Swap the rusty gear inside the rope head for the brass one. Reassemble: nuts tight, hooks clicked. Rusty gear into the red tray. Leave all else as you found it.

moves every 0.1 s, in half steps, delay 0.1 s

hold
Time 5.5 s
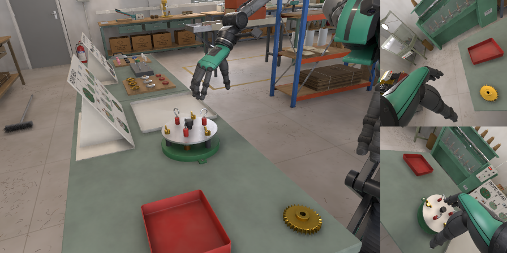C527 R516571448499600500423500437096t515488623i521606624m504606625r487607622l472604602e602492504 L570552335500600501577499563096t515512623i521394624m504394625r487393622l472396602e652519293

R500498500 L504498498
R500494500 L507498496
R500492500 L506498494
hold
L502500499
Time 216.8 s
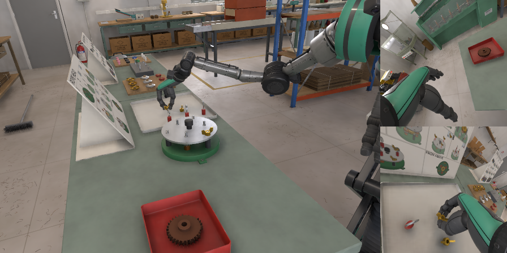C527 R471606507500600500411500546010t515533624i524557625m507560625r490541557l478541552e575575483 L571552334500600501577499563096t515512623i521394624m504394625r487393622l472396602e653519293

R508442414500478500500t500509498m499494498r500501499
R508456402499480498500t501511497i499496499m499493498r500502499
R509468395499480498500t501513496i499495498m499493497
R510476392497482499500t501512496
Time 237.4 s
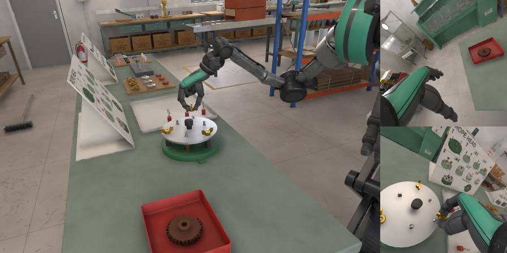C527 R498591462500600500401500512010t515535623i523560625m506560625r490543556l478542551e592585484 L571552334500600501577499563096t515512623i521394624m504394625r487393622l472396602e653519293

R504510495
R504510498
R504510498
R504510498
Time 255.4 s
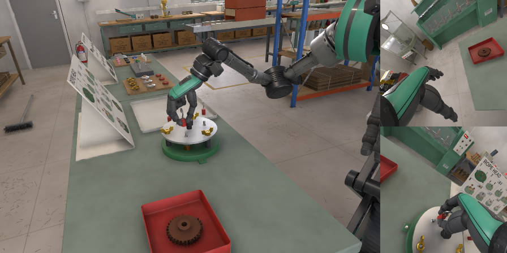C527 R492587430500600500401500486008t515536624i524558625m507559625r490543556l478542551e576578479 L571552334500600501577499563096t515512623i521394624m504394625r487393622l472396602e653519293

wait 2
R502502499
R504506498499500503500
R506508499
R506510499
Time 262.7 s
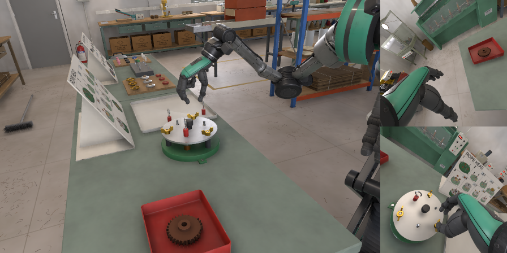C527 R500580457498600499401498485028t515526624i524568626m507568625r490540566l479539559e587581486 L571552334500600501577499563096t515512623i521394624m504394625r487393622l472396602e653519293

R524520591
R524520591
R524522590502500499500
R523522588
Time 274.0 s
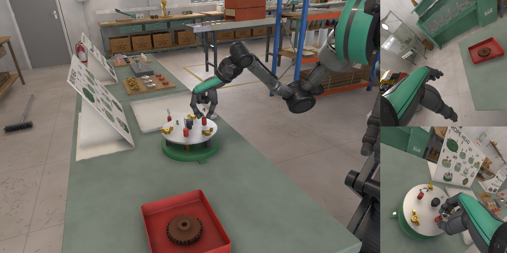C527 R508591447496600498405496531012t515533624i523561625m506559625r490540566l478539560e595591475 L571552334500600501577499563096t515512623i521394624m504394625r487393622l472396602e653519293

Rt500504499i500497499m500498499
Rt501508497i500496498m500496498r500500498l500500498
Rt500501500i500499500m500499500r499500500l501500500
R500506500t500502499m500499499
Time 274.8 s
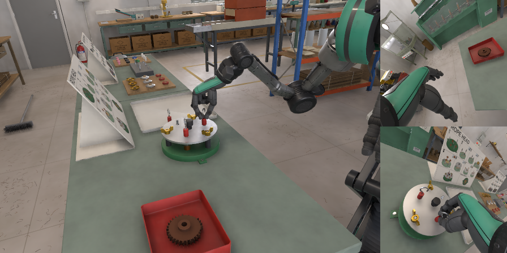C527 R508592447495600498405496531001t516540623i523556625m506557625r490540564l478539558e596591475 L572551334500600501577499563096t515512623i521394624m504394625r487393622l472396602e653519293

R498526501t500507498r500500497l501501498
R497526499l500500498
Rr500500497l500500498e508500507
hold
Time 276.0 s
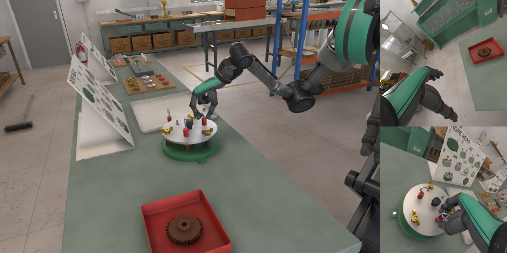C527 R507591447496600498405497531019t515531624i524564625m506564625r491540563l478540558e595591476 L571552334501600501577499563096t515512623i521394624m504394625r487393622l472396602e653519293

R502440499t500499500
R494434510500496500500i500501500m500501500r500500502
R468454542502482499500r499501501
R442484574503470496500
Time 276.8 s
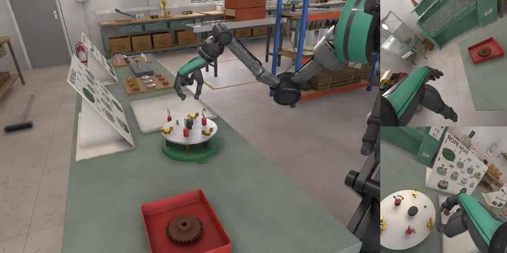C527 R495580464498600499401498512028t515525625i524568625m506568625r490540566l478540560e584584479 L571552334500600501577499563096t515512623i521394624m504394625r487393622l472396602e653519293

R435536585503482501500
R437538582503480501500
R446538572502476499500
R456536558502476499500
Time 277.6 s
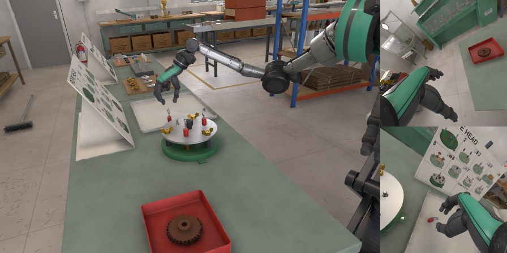C527 R475594489501600500401501486028t515525625i524568625m506568625r490540566l478540560e576575484 L571552334500600501577499563096t515512623i521394624m504394625r487393622l472396602e653519293

hold
R498502501
hold
R500500500
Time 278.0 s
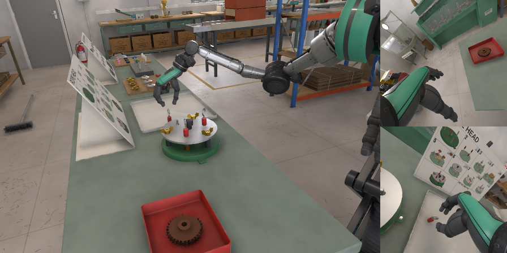C527 R475595489500600500401500486028t515525625i524568625m506568625r490540566l478540560e576575484 L571552334500600501577499563096t515512623i521394624m504394625r487393622l472396602e653519293

R502502499500498500500
R499510494498488501500
R498520492498480501500
R499538494
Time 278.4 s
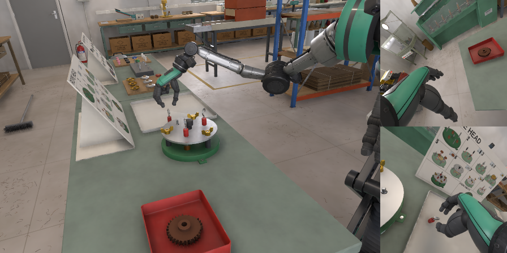C527 R475597488500600499402500479028t515525625i524568625m506568625r490540566l478540560e576575484 L572552334500600501577499563096t515512623i521394624m504394625r487393622l472396602e653519293

R501552497
R502556499
R500546500
R500534500
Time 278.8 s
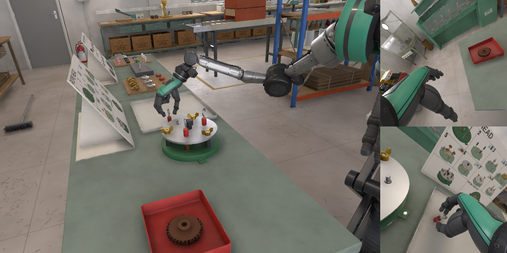C527 R475608488500600499403500477028t515525625i524568625m506568625r490540566l478540560e578578482 L571552334500600501577499563096t515512623i521394624m504394625r487393622l472396602e653519293

R500522500
R500514500
R500510500
hold
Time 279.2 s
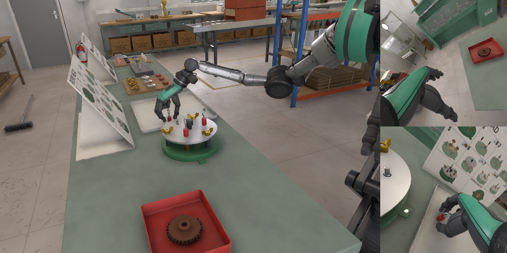C527 R475611488500600499403500477028t515525625i524568625m506568625r490540566l478540560e578578482 L571552334500600501577499563096t515512623i521394624m504394625r487393622l472396602e653519293

hold
Rt500501500
Rt500507500i500494500m500495500
Rt500511500i500489500m500489500
Rt500505500
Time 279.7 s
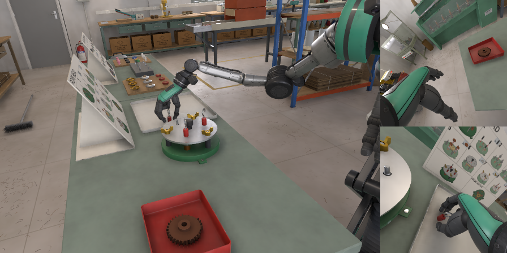C527 R475612488500600499403500477021t515529625i524565625m506566625r490540566l478540560e578578481 L571552334500600501577499563096t515512623i521394624m504394625r487393622l472396602e653519293

Rt500505500m500496500
Rt500502499i499500500m500501500
Rt501507498i499499499m500500499r500500499l501500499
Rt501511496i499496498m500496498r500500497l501500497
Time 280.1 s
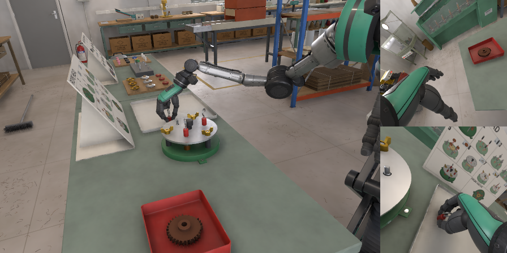C527 R475612488500600499403500477011t515534625i524559626m506560625r490540566l478540560e578578481 L571552334500600501577499563096t515512623i521394624m504394625r487393622l472396602e653519293

Ri499495498m500495498
Ri499494498m500495498r500500497l501500497
Rr500500497l501500498
Rl500500498
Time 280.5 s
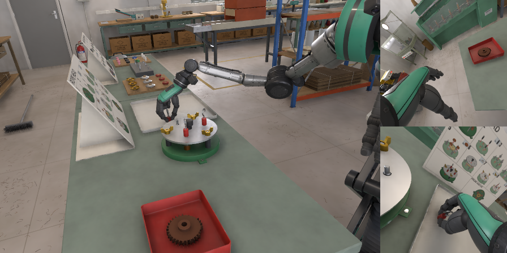C527 R475612488500600499403500477008t516536624i524559625m506560625r490540562l479540556e578578482 L571552334500600501577499563096t515512623i521394624m504394625r487393622l472396602e653519293

Ri499495499r500501497l500500498
hold
R502492499r500501497l500501498
R503482496
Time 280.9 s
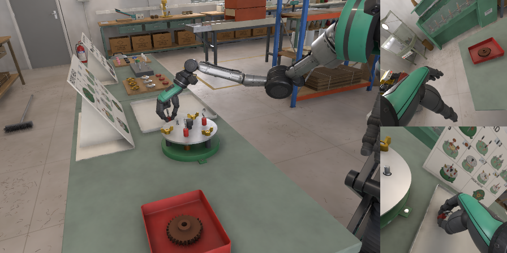C527 R475612488500600499403500477008t516536624i524558625m506560625r490541559l479540554e578578481 L571552334500600501577499563096t515512623i521394624m504394625r487393622l472396602e653519293

R504470486
R507462476t500508498m499495498r500501499l500501498
R513452457
R520446437
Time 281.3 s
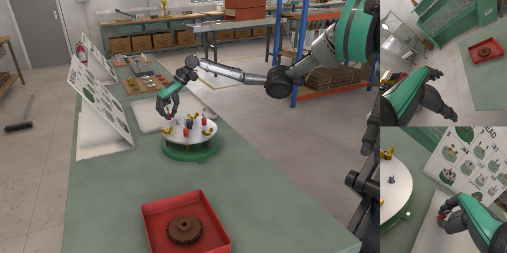C527 R475606485500600499403500477008t516536624i524558625m506559625r490541557l478541552e579578482 L571552334500600501577499563096t515512623i521394624m504394625r487393622l472396602e653519293

R523442421t500509497r500501499
R525444416
R526446413
R528450412
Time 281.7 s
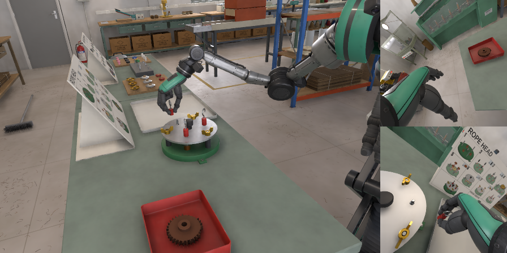C527 R480595471499600500403499478007t515536624i524558625m506559625r490542556l478542551e580580481 L571552334501600501577499563096t515512623i521394624m504394625r487393622l472396602e653519293

R526452418
R522456427
R511474453
R499500482
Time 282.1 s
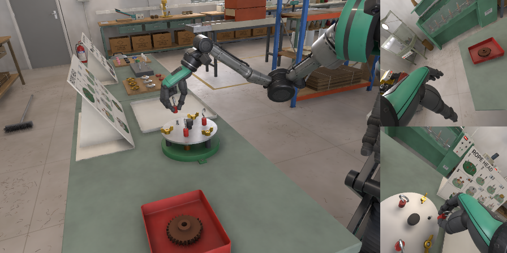C527 R485586454499600500403499478007t515536624i524557625m505559625r490543556l478542551e578580478 L571552334500600501577499563096t515512623i521394624m504394625r487393622l472396602e653519293

R494516501
Rt499504499i500498499m501496499
R496504502
hold
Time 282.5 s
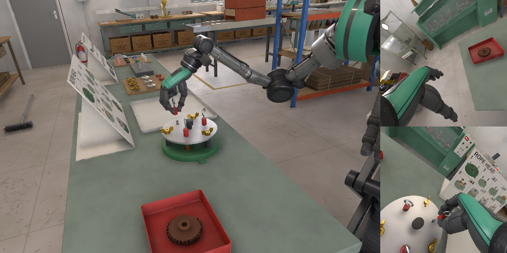C527 R484587452500600500403500478007t515536624i524557625m506560625r490543556l478542551e578581478 L571552334500600501577499563096t515512623i521394624m504394625r487393622l472396602e653519293

R500500500
hold
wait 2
R502502499
R504506498
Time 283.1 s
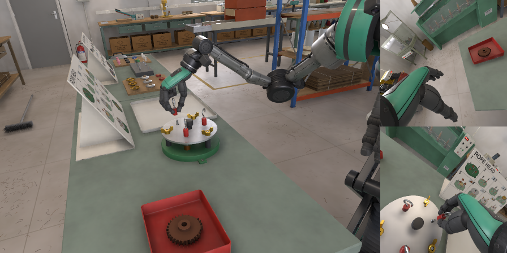C527 R484587452500600500403500477008t515535624i524557625m507560625r490543556l478542551e578581478 L571552334500600501577499563096t515512623i521394624m504394625r487393622l472396602e653519293

R504510500
R504510500501500502500
R504510498
R505510497
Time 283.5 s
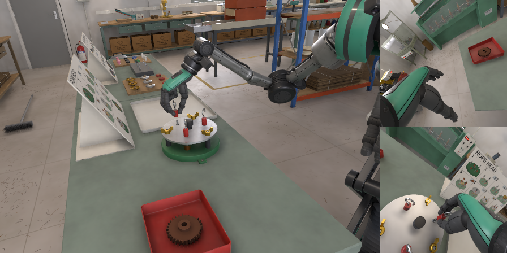C527 R485589452499600500403499477008t515535624i524557625m507560625r490543556l478542551e579582478 L571552334500600501577499563096t515512623i521394624m504394625r487393622l472396602e653519293

R505510497
R502508499
R500506500t501506499i499499500m499496498
R500506500
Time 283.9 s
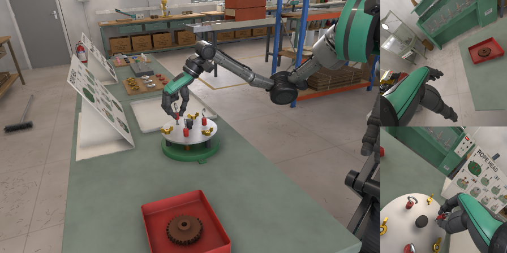C527 R485591451499600500403499477008t515535624i524557625m507560625r490543556l478542551e580583477 L571552334500600501577499563096t515512623i521394624m504394625r487393622l472396602e653519293

R502506499
R500504500
R500504500
R501508502t499505498
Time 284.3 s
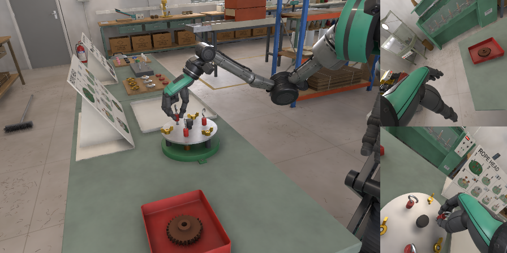C527 R485592451499600500403499477008t516536625i524558625m506559625r490543556l478542551e581583477 L571552334500600501577499563096t515512623i521394624m504394625r487393622l472396602e653519293

R501510502
R500510500
R500510500t499503499m500497499
Rt500501500i500499500m500499500
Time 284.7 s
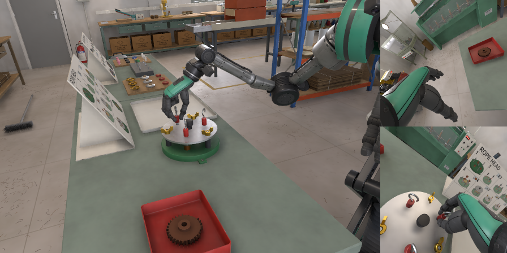C527 R485594451499600500403499477008t515536624i524558625m506559625r490543556l478542551e582584477 L571552334500600501577499563096t515512623i521394624m504394625r487393622l472396602e653519293

Rt500499500i500501500m500501500
Rt500499500i500502500m500502500
R500500500t500498500i500503500m500502500
Rt500498500i500503500m500503500
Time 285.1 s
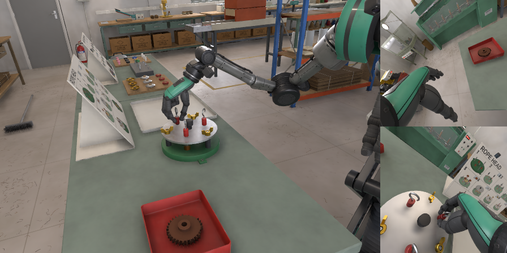C527 R485595451499600500403499477011t515534624i524559625m506561625r490543556l478542551e582584477 L572552334500600501577499563096t515512623i521394624m504394625r487393622l472396602e653519293

Rt500498500m500502500
Rt500498500m501500500r500499502l500499501
Ri500501500r500497503l501497503
Rr500498506l501498505
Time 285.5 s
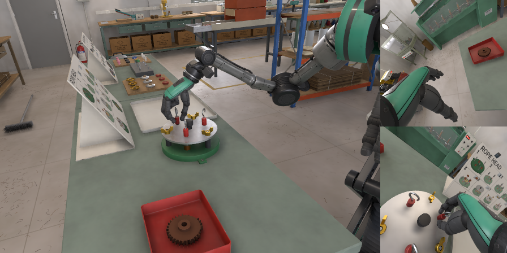C527 R485595451499600500403499477016t515532624i524562625m506563625r490542556l478541551e582584477 L571552334500600501577499563096t515512623i521394624m504394625r487393622l472396602e653519293

Rr500499504
Rr500500503l500500502
Rm500501500r500500502l500500502
R500496500t500498500i500502500m500503500r500500502
R500482500r500500502
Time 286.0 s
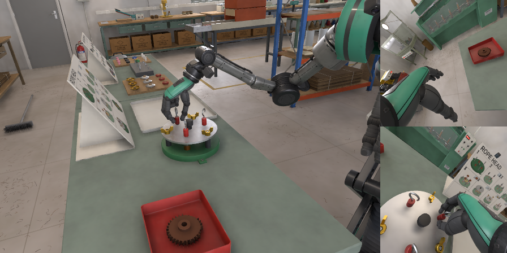C527 R485595451499600500403499477016t515531624i524563625m507563625r490540563l478539557e582584477 L571552334500600501577499563096t515512623i521394624m504394625r487393622l472396602e653519293

R500472500t500498500r500500502l500500502
R500478500r500500502
hold
Rl501500501
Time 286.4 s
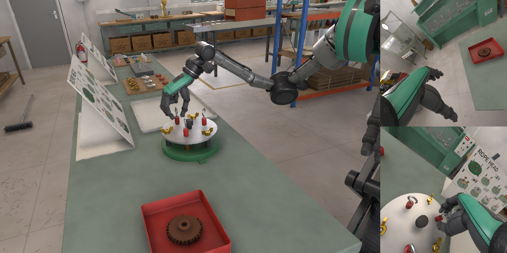C527 R485591451499600500403499477021t515529624i524564625m507565625r490540565l478539559e580583477 L571552334500600501577499563096t515512623i521394624m504394625r487393622l472396602e653519293

Rt500504500i500496500m500497500
Rt500505500i500495500m500495500
Rt500505500i500495500
Rt500504500i500495500m500495500
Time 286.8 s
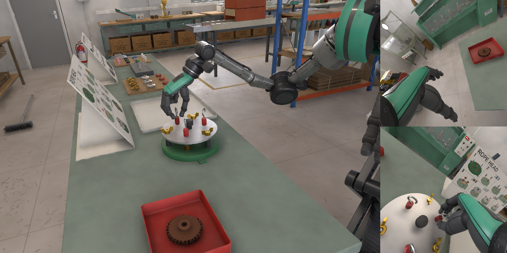C527 R485591451499600500403499477013t515533624i524561626m507561625r490540566l479539559e580583477 L571552334500600501577499563096t515512623i521394624m504394625r487393622l472396602e653519293

Rt500501500i500499500m500499500
Rt500506498i499497499m500497499r500500499l500500499
R502498499t500502500i500499500m500498500r500500501l500500501
Rt500502500i500498500m500498500r499500500l500501500
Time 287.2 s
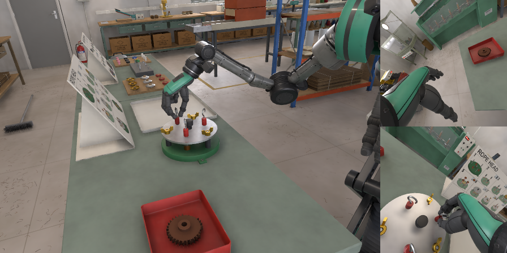C527 R485591451499600500403499477004t515538623i523557625m507558625r490540566l479539559e580583477 L571552334500600501577499563096t515512623i521394624m504394625r487393622l472396602e653519293

Rt500505499i500497499m500497499r500501498l500500499
Rt501509497i499495498m499496498r500500497l500500497
R500502500t500499500i500501500m500499500r500500501l500500501
R500508500t499496501
